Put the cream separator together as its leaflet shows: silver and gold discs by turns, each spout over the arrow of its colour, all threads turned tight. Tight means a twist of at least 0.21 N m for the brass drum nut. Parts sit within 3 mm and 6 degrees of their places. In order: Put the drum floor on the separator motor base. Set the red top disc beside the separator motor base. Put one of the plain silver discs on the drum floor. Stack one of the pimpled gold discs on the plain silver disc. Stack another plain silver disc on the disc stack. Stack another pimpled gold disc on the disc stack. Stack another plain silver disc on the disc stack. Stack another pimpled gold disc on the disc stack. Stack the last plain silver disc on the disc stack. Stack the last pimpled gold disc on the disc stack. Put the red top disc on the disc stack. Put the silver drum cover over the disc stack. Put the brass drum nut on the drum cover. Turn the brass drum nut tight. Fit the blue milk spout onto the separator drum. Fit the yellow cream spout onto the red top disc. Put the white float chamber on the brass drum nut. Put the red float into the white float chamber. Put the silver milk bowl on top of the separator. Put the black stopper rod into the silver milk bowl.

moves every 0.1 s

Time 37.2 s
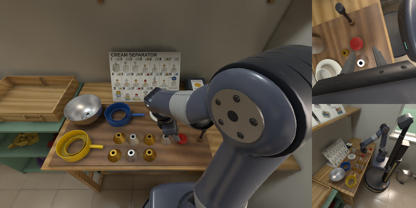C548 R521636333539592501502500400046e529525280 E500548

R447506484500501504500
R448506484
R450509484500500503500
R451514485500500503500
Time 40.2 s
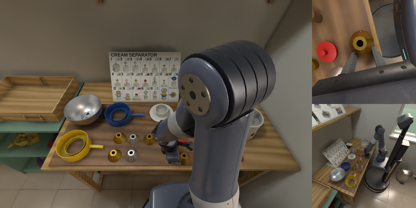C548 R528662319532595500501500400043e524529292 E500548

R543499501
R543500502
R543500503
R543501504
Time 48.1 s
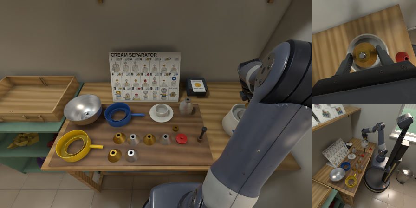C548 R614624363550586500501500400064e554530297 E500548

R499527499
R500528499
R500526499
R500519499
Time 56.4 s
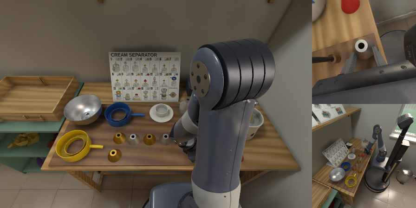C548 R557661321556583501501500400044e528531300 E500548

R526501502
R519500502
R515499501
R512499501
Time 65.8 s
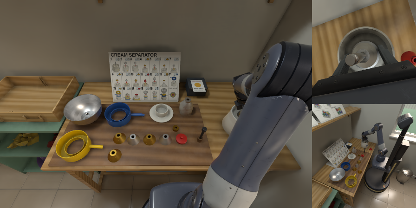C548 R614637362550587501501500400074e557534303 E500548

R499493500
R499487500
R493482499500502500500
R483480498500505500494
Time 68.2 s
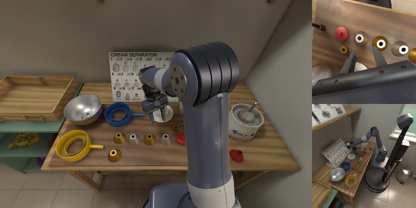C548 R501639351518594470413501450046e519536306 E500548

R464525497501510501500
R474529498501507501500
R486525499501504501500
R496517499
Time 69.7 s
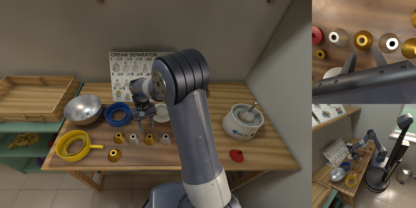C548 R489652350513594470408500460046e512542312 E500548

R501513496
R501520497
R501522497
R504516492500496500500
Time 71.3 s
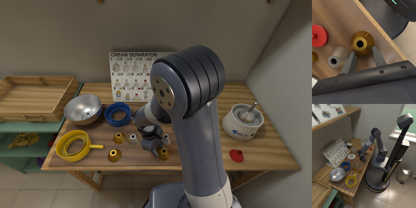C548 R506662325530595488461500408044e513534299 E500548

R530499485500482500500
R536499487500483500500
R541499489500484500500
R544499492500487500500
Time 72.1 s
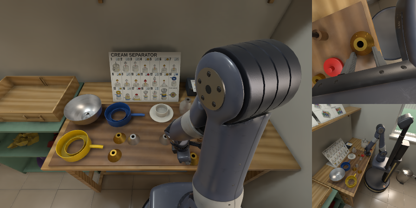C548 R539662319532595499499500400044e530528292 E500548

R544499503501498500500
R542499504
R538500504
R529500504500500499500
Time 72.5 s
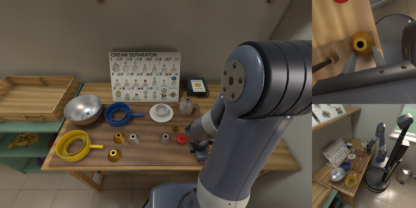C548 R557662320531595500501500400044e539527292 E500548

R521499503
R515499503
R513499502
R508500501
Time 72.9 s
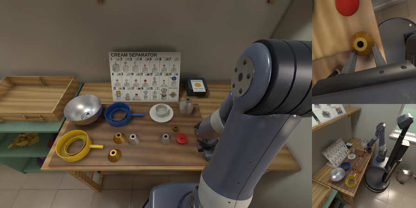C548 R564662321532595500501500400044e542527292 E500548

hold
hold
hold
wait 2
R500500501
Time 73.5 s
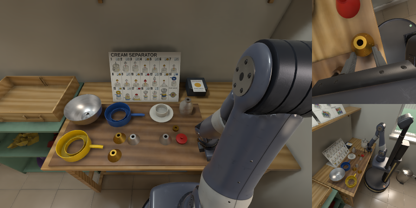C548 R565662321532595500501500400044e542528293 E500548

R499501501
hold
R500500500
hold
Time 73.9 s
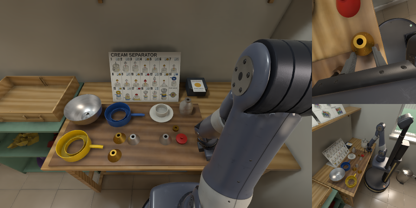C548 R564662321532595500501500400044e542528293 E500548

R501500500500500500530
hold
hold
hold
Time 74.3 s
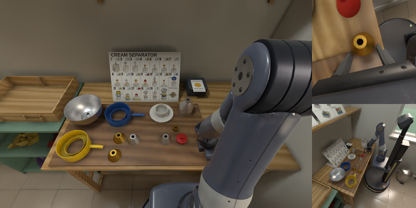C548 R564662321532595500501500400071e542528293 E500548

hold
hold
R501499500
R506500500
R511500499
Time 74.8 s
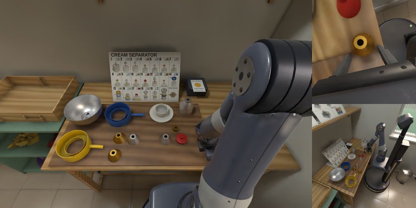C548 R565662321532595500501500400074e543528293 E500548

R516501499
R517503500
R512506500500500501500
R505507500
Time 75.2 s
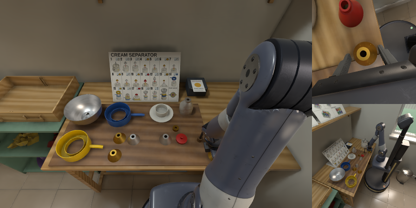C548 R571664321532595500501500400074e546529295 E500548

R501505499
hold
R500500500
R500499500500500500494
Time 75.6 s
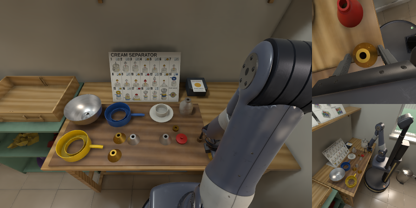C548 R572665321532595500501500400074e547529297 E500548

hold
R500500500500500500494
hold
R500500500501500500494
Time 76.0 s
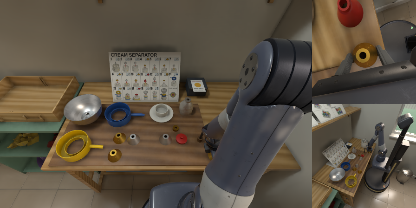C548 R572665321532595500501500400065e547529297 E500548

hold
R500500500500500500494
hold
hold
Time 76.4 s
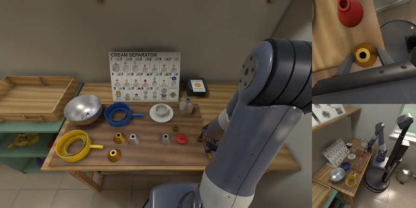C548 R571665321532595500501500400064e547529297 E500548

R501493500
R502485500
R503472502
R505460505500500499500
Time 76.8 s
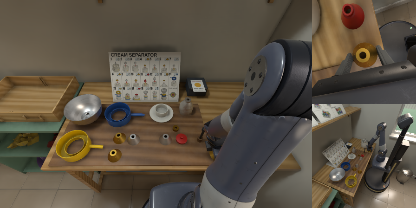C548 R572658322532595500501500400064e545526288 E500548

R511452511500500498500
R518452516500500498500
R524455522500500497500
R528460526500500496500
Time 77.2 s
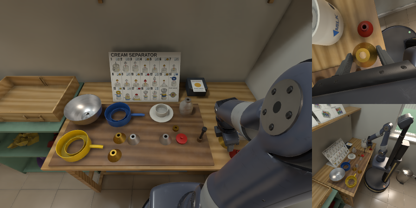C548 R579638328535594501501501400064e542523272 E500548

R531464529500500495500
R533465531500500495500
R533466531500500495500
R533466530500500495500
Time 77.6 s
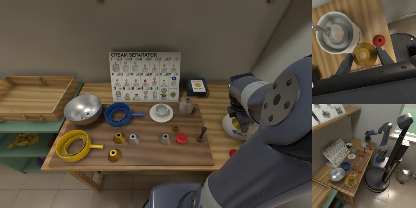C548 R592622341540591501501500400064e543524275 E500548

R533465530500500495500
R532467531500500495500
R533470531500500495500
R531477529500500496500
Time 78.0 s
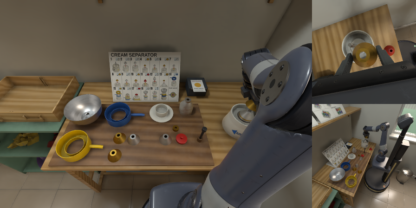C548 R606608355547589500501500400064e548525284 E500548

R524491522500500497500
R518506516501500497500
R510520508
R503527502
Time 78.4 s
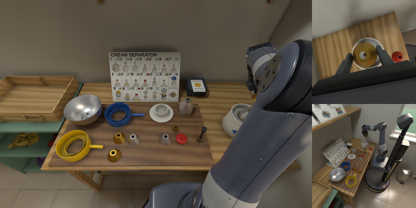C548 R614609362550587500501500400064e552528292 E500548

R500525500
R499518500
R499509499
R500502499
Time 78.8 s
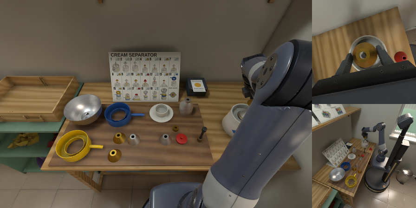C548 R614618362550587501501500400064e553529294 E500548

hold
hold
R499502500
R498506500
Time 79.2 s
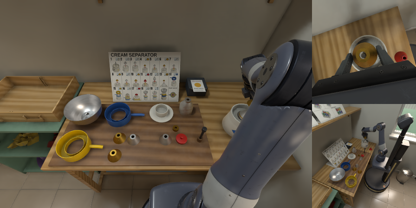C548 R614618363550587501501500400064e553530295 E500548

R499512500
R500518500
R500524499
R499529499
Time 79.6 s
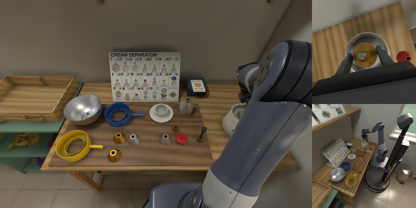C548 R614627363550587501501500400064e555531298 E500548

R500525499
R500520499
R500512499
R500507499
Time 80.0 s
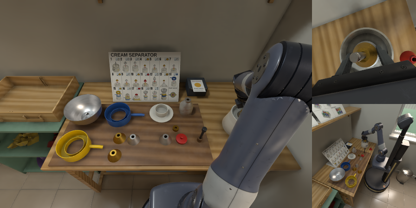C548 R614635363550587501501500400064e557533302 E500548

R500503499
hold
hold
R500500499500500500510
hold
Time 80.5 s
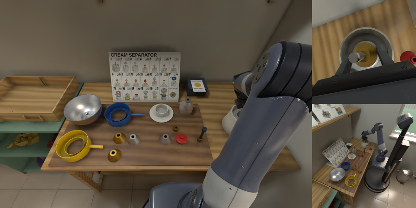C548 R614635363550587501501500400066e557534302 E500548

hold
R500500500
R499497500
R499491500
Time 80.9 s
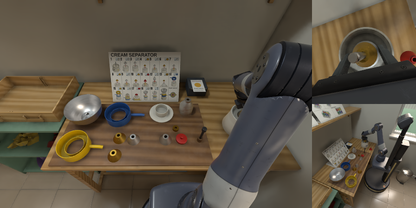C548 R614635363550587501501500400074e557533302 E500548

R496488499
R489488498500502500500
R477490496500505501494
R463493494500508502500
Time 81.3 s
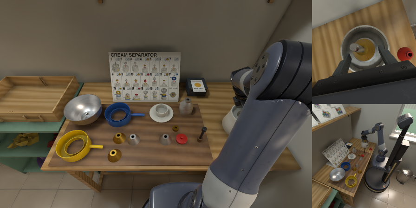C548 R608631362549587499497501400073e554531299 E500548

R453496493500510503500
R447498493500512503494
R444499492500512503500
R444500492500512503494
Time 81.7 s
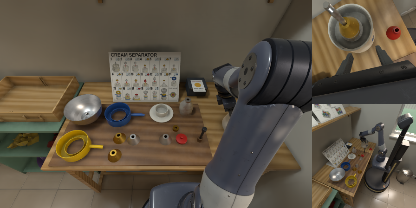C548 R587630359545589492481501402062e546529297 E500548

R444499492500512503500
R443500492500512504494
R444500492501512504500
R444500492501512503494
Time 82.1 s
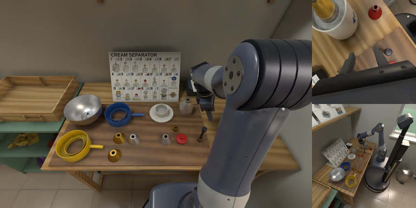C548 R563629355539591486465501407050e539529295 E500548

R444500493501512503500
R444500493501512503500
R445500493501512503500
R444500493501512504500
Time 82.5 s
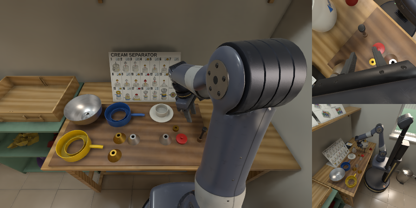C548 R539629352534592481449501414044e533529295 E500548

R444504493501512504500
R445510493502512503500
R452519494502511502500
R462527495501509502500
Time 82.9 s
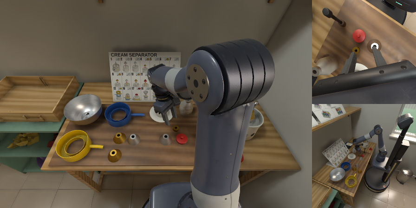C548 R516634349527594478435501424044e525531298 E500548

R473534497501506502500
R484538498501504502500
R492535498
R498525499500501501500
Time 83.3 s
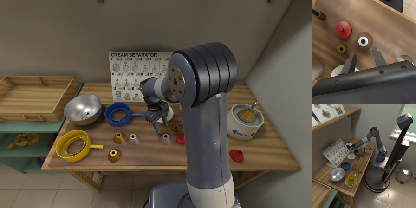C548 R508649348524594477430500428044e519536306 E500548

R500514499
hold
hold
hold
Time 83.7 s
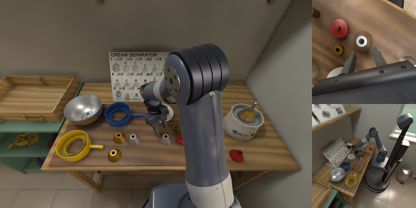C548 R507653348523595477430500429044e518538309 E500548

hold
hold
hold
R501499499
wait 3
R501505500
R501512500
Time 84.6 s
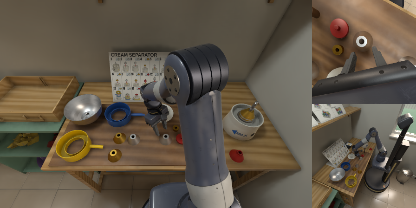C548 R507654348523595477430500429044e518538309 E500548

R501519499
R502522498
R504515494500499500500
R508507489500498500500
